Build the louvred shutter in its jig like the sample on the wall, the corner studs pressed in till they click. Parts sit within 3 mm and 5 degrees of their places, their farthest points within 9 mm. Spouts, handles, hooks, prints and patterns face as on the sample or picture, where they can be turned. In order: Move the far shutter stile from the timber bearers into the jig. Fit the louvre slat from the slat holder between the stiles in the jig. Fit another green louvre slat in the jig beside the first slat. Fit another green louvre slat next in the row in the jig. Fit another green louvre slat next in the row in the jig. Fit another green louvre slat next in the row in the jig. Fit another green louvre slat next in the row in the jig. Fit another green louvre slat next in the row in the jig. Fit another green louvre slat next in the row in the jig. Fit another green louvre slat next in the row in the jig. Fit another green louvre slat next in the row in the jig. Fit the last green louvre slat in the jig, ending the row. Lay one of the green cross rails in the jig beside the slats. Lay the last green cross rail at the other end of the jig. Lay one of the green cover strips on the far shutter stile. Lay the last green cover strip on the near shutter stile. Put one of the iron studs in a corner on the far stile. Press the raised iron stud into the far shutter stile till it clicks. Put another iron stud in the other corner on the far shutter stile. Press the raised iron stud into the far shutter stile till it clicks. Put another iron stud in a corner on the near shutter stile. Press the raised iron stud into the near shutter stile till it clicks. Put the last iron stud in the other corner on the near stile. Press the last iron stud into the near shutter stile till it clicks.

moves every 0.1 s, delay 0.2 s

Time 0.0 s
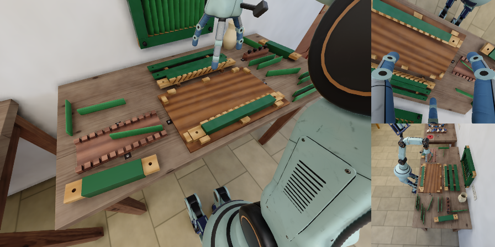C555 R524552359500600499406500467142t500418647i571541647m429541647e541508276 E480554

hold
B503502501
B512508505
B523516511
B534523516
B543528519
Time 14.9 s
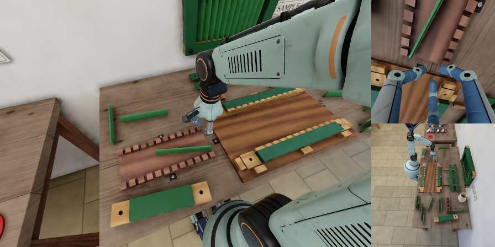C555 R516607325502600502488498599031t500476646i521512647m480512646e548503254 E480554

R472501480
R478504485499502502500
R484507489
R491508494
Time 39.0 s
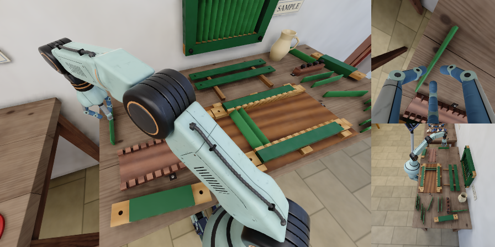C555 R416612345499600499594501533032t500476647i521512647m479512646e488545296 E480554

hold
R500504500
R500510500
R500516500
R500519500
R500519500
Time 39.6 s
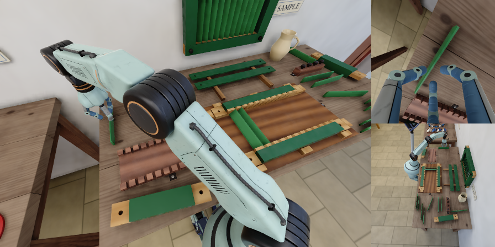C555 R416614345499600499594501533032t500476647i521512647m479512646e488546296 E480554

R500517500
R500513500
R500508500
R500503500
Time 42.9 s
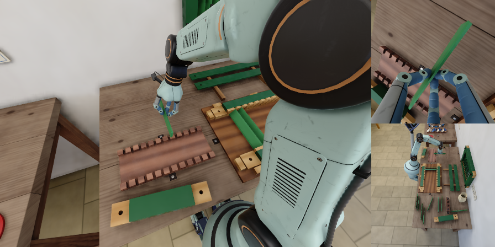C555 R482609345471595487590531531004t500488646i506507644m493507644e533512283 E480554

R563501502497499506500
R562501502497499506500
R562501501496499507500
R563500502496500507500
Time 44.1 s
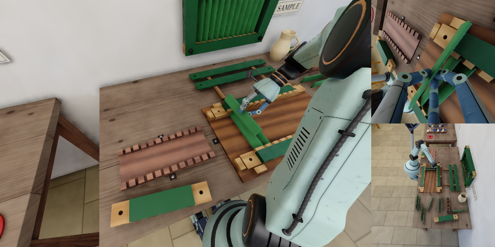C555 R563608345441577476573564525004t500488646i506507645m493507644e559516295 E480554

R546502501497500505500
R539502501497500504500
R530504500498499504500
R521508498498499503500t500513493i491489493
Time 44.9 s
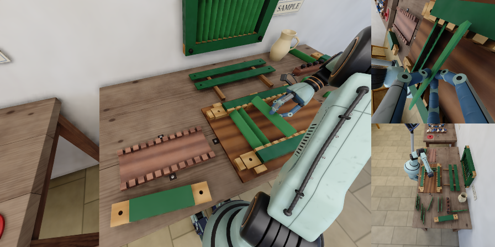C555 R593611344431566471563575521004t500488646i506506645m493507644e582531306 E480554

hold
hold
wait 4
R498502498500500502500
R495504497500500503500
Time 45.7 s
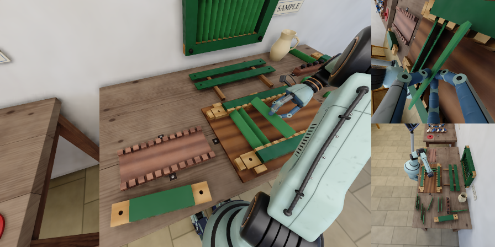C555 R593612344431566471563575521004t500488646i506507645m493507644e582531306 E480554

R495505498
R495505499
R496504501
R496503502501500500500
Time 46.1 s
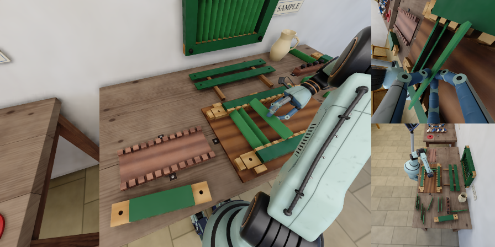C555 R591614343429565471561576521004t500488646i506507645m493507644e582531306 E480554

R497503500502501501500
R497503498503503501500
R496504497
R494506496501501500500
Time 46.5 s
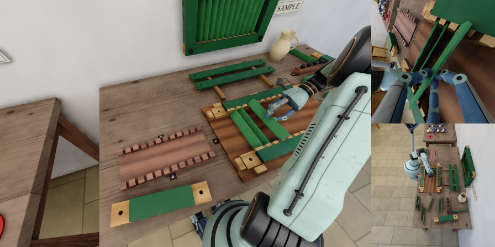C555 R589615343428564473561576522004t500488646i506507644m493507644e582531306 E480554

R492508496
R491510496
R490511496
R490511496
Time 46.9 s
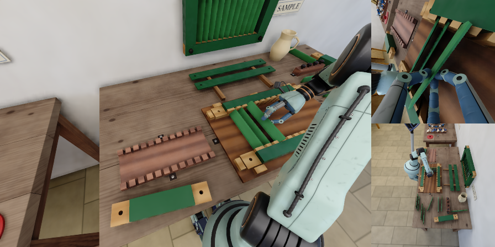C555 R586618342428565476561576522004t500488646i506507644m493507644e581530305 E480554

R493508497
R495505498
R497503499
hold
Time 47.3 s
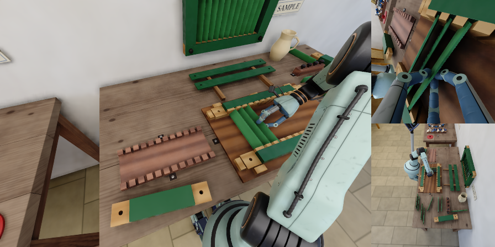C555 R583622340428565475561576522004t500488646i506507644m493507644e579529305 E480554

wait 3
Rt500506497i495495496m505496497
Rt500501500i499500500m501500500
Rt500498500i502501500m498501500
Rt500496500i503502500m496502500
Rt500491500i510504501m490504501
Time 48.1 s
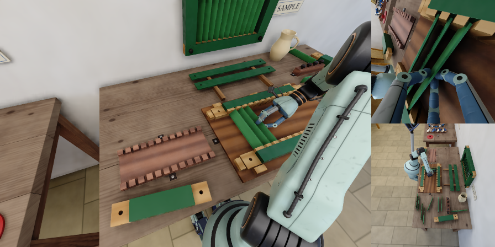C555 R582623340428565475561576522006t500487647i506508645m493507644e579529306 E480554

Rt500490500i513505502m488505502
Rt500494500i510503502m491503502
Ri505501501m496501501
R502498501
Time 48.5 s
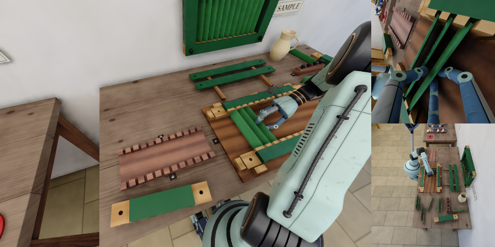C555 R582623340428565475561576522026t500478647i516512646m483512646e579529306 E480554

R505496502
R509491503
R514486504i501500500
R514482504
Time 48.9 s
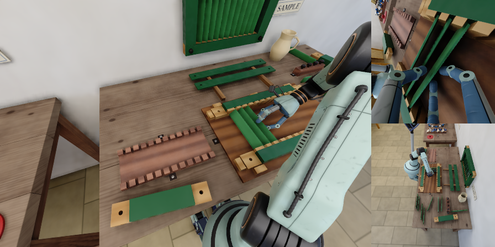C555 R584621341428565475561576522029t500477647i519512647m481512646e579529306 E480554

R507481503m499500501
R501483501
R500488500
R500494500
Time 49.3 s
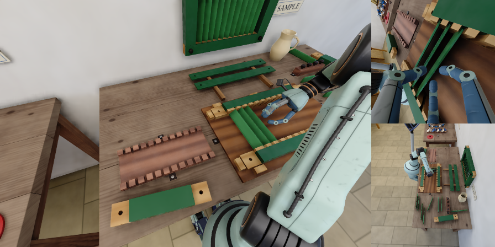C555 R588614342428565475561576522030t500477647i520512647m480512647e580529304 E480554

hold
hold
R500500500
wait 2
B500498500
B500496500
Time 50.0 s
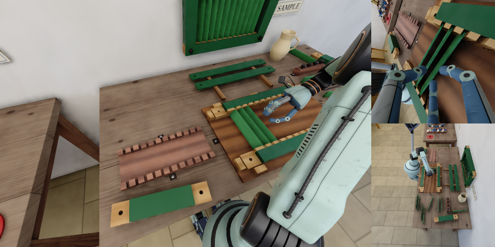C555 R588611342428565475561576522030t500477647i520512647m480512647e580528303 E480554

B500493500
B500491500
B500489500
B500488500
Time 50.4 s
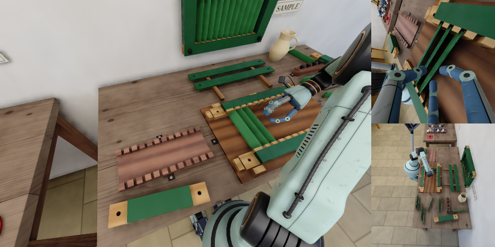C555 R588611342428565475561576522030t500477647i520512647m480512647e579528303 E480554

B501486500
B501484500
B501482500
B500480500
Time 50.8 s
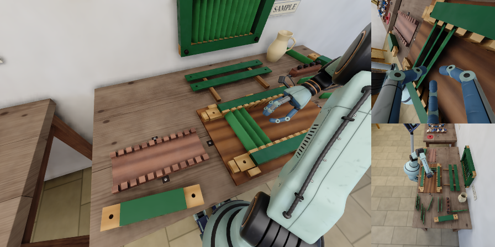C555 R588611342428565475561576522030t500477647i520512647m480512647e579528303 E480554

B500478500
B501476500
B501475500
B501473500
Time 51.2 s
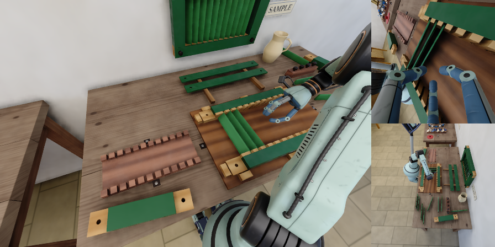C555 R588611342428565475561576522030t500477647i520512647m480512647e579528303 E480554

B501471500
B501470500
B501469500
B501468500
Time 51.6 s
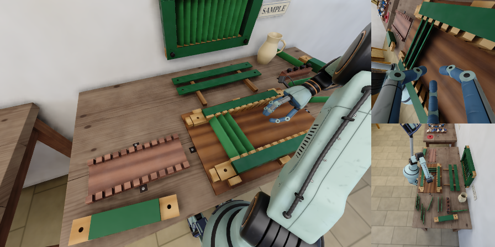C555 R588611342428565475561576522030t500477647i520512647m480512647e578528303 E480554

B502466500
B502465501
B501464501
B501463500
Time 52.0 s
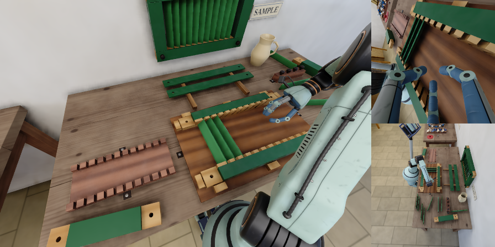C555 R588611342428565476561576522030t500477647i520512647m480512647e578528303 E480554

B501462500
B501462500
B501461500
B502461500
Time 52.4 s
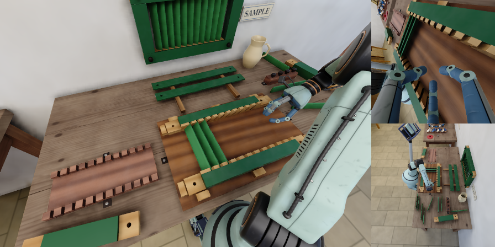C555 R588611342428565475561576522030t500477647i520512647m480512647e578528303 E480554

B502461500
B501460500
B501460500
B501460500
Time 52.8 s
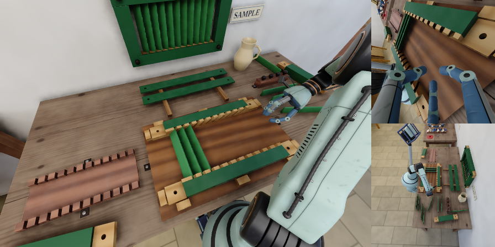C555 R588611342428565475561576522030t500477647i520512647m480512647e578528302 E480554

B502460500
B502460500
B501461500
B501461500
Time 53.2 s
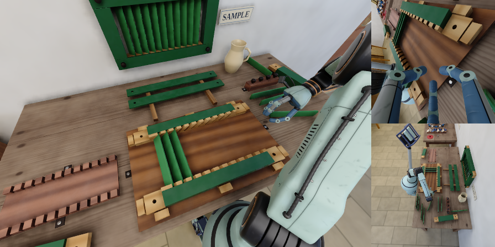C555 R588611342428565475561576522030t500477647i520512647m480512647e578528302 E480554

B501462500
B502462501
B502463501
B501464500
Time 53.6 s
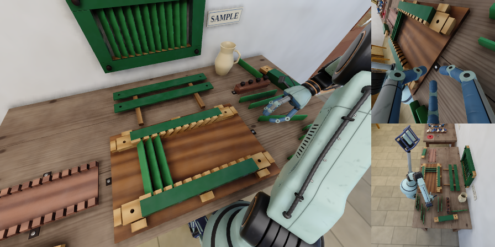C555 R588611342428565475561576522030t500477647i520512647m480512647e578528303 E480554

B501465500
B501466500
B501466500
B501467500
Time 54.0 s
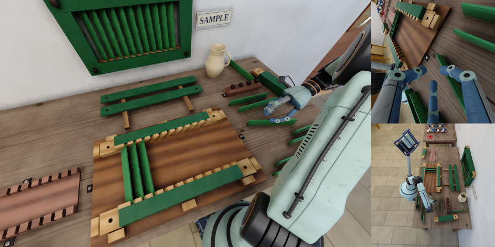C555 R588611342428565475561576522030t500477647i520512647m480512647e578528303 E480554

B501470500
B501471500
B501473500
B501474500
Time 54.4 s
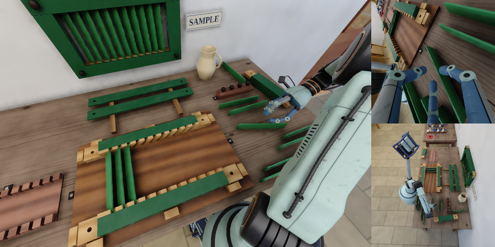C555 R588611342428565475561576522030t500477647i520512647m480512647e578528303 E480554

B501475500
B501477500
B501479500
B501481500
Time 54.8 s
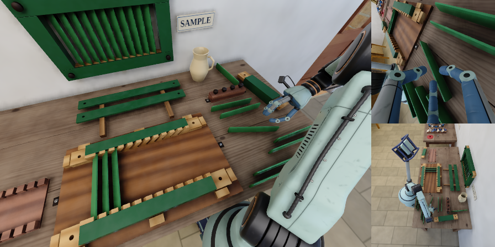C555 R588611342428565475561576522030t500477647i520512647m480512647e578528303 E480554

B500483500
B500485500
B501487500
B501489500
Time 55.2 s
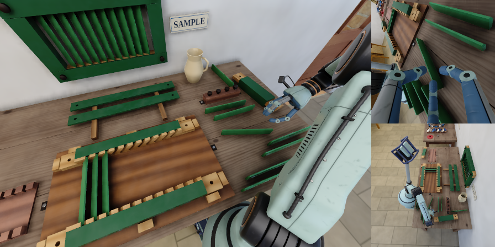C555 R588611342428565475561576522030t500477647i520512647m480512647e579528303 E480554

B500491500
B500493500
B500495500
B500497500
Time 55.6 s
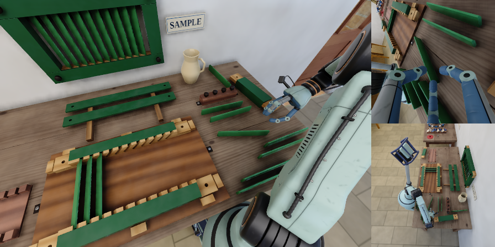C555 R588611342428565475561576522030t500477647i520512647m480512647e579528303 E480554

hold
B500499500
hold
B500498500
B500496500
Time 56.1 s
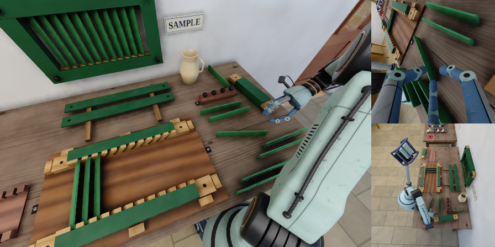C555 R588611342428565475561576522030t500477647i520512647m480512647e580528303 E480554

B500495500
B500495500
B501494500
B501493500
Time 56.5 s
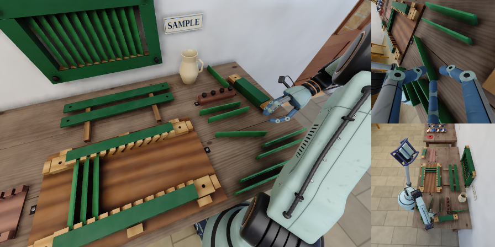C555 R588611342428565475561576522030t500477647i520512647m480512647e580528303 E480554

B500493500
B500492500
B500491500
B500491500
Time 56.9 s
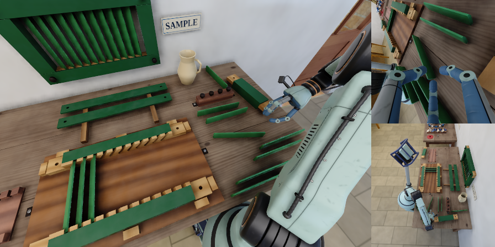C555 R588611342428565475561576522030t500477647i520512647m480512647e580528303 E480554

B500491500
B501490500
B501490500
B500490500
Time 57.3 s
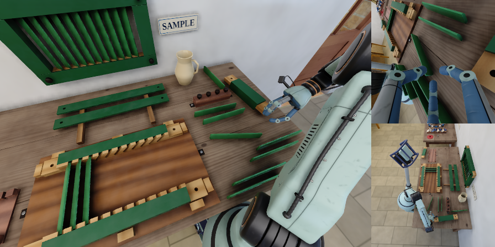C555 R588611342428565475561576522030t500477647i520512647m480512647e580528303 E480554

B500489500
B500489500
B501489501
B501490501
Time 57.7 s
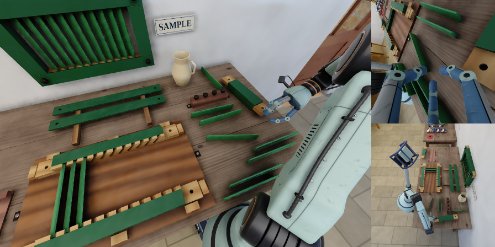C555 R588611342428565475561576522030t500477647i520512647m480512647e580528303 E480554

B500490500
B500490499
B500490500
B500491500
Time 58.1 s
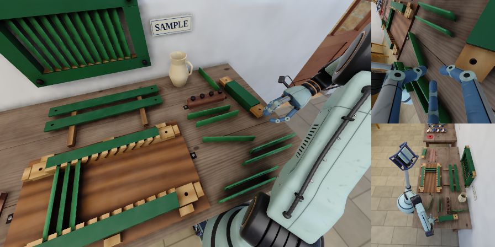C555 R588611342428565475561576522030t500477647i520512647m480512647e580528303 E480554

B501491500
B501492500
B500492500
B500493500
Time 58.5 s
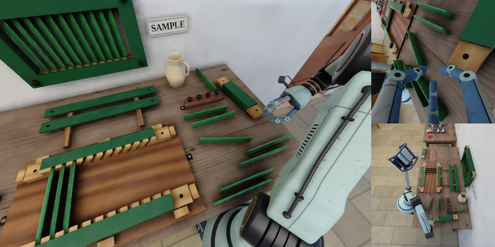C555 R588611342428565475561576522030t500477647i520512647m480512647e580528303 E480554

B500494500
B500495500
B500496500
B500496500
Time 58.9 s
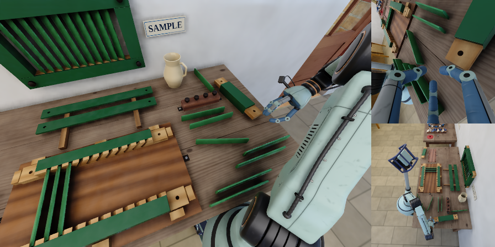C555 R588611342428565475561576522030t500477647i520512647m480512647e580528303 E480554

hold
B500498500
hold
hold
